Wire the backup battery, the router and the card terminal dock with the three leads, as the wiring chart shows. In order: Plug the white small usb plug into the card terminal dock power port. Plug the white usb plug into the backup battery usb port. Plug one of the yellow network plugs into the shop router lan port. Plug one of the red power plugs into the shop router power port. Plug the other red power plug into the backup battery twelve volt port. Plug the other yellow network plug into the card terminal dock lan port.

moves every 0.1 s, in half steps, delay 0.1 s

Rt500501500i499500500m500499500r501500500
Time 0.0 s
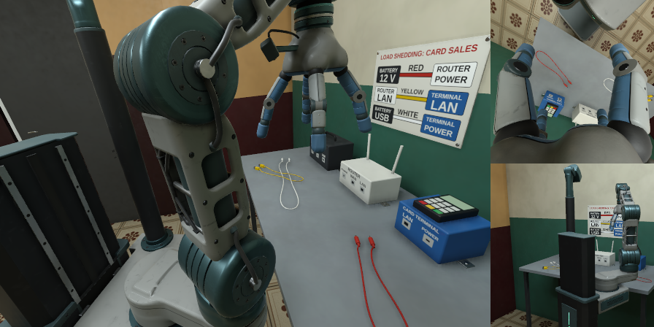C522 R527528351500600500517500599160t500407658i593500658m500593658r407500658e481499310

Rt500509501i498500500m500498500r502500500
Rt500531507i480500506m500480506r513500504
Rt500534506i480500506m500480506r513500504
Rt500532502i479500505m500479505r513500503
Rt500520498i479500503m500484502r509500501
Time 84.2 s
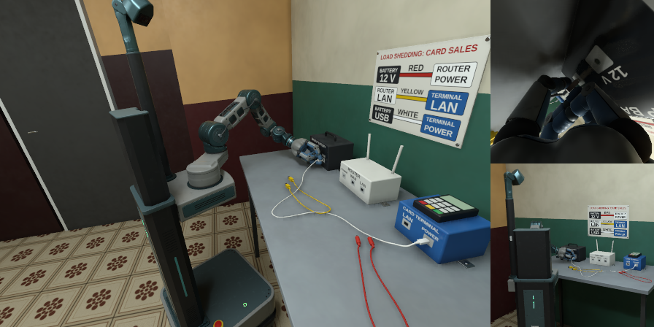C522 R584611505568540438526408470001t500485660i477500597m500505651r515500628e503534540

R517500506
hold
R510498502
hold
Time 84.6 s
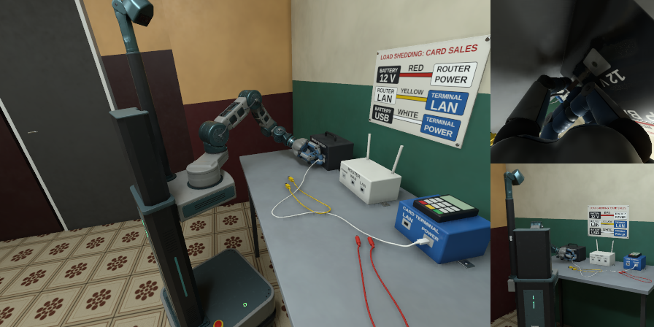C522 R585612506568540438526408470001t500485660i477500597m500505651r515500628e504534540

R510498502
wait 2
R513498504
R510498502
R504498501
R500500500
R496500499
R496500499
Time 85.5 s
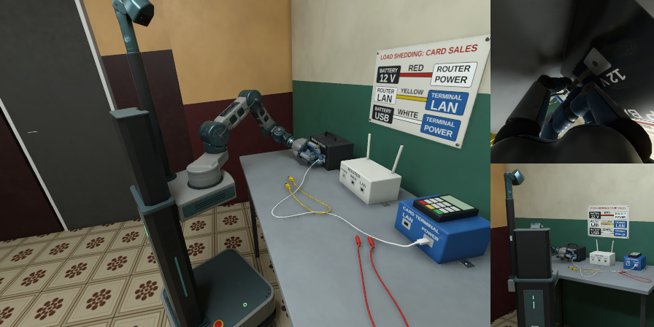C522 R584612506568539438526408470001t500485660i477500597m500506652r515500628e503534540

hold
hold
Rt500489500m500508504
Rt500489498m500513506
Rt500489498m500517507
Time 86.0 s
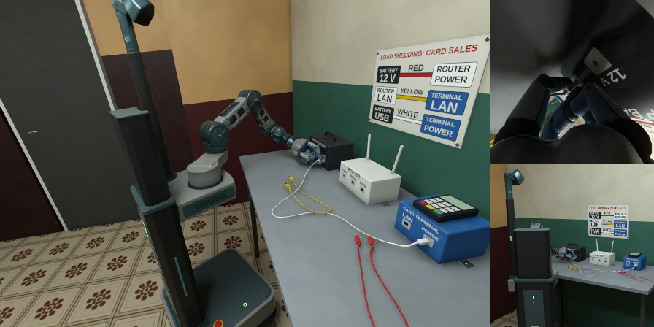C522 R584612505568539438526408470006t500482659i477500597m500507653r515500628e503534540

Rt500492499m500512505
Rt500501500m500499501
Rt500505501m500493500
Rt500506500m500492499
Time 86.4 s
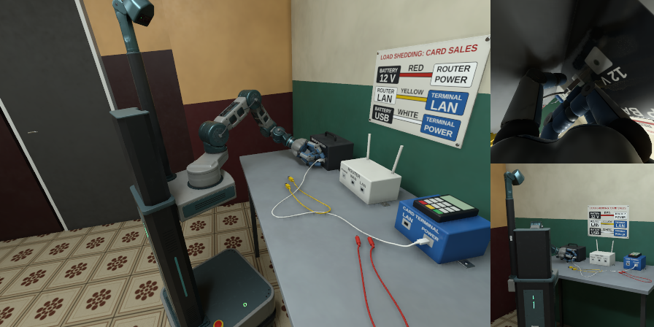C522 R584612505568539438526408470025t500474658i477500597m500519658r515500628e503534540

Rt500504500
hold
Rm500498500
Rm500499500
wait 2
R497500509
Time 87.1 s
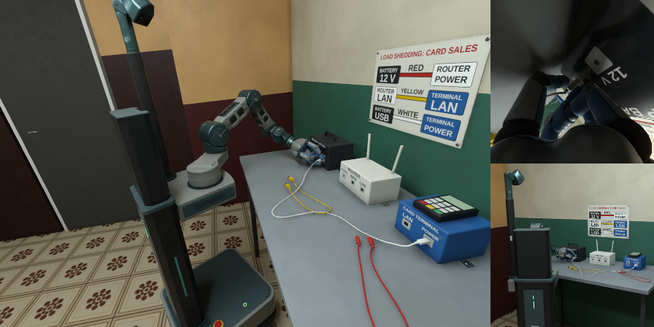C522 R584612505568539438526408470013t500480658i477500597m500512658r515500628e503534540

R493498521
R487494536
R480486543
R468464541500498502500
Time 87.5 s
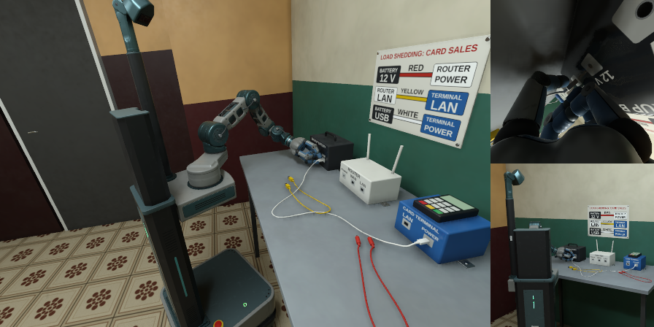C522 R582611511568539438526408470013t500480658i477500597m500512658r515500628e501534542

R458444532503496504500
R455446513508490513500
R459462494512482525500
R468482474517472534500
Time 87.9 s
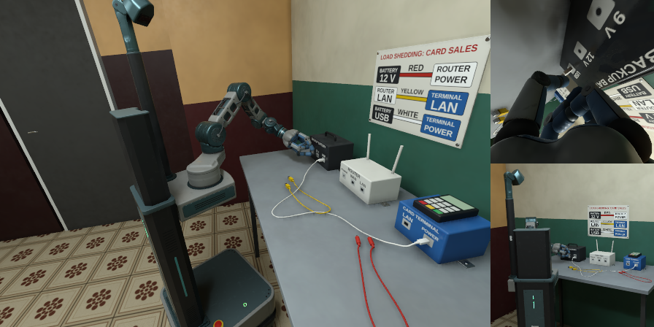C522 R573601516569546444533411469013t500480658i477500597m500512658r515500628e491524541

R472498464522466539500
R476506459525464543500
R476506461525462545500
R478506461525462545500
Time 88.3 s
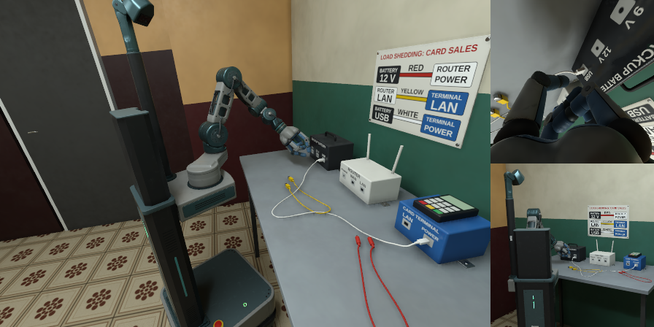C522 R567601510563571469564429469013t500480658i477500597m500512658r515500628e481506521

R478506461527462545500
R480506461527460545500
R480506461527460545500
R480508461527460545500
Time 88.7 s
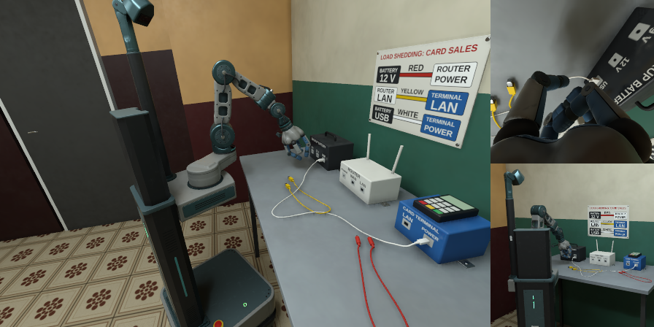C522 R562603503542591498589458480013t500480658i477500597m500512658r515500628e477499502

R482508460525460545500e569508445
R482508460525462543500e584512441
R480508461527462543500e597516431
R482510458527462545500e606524424
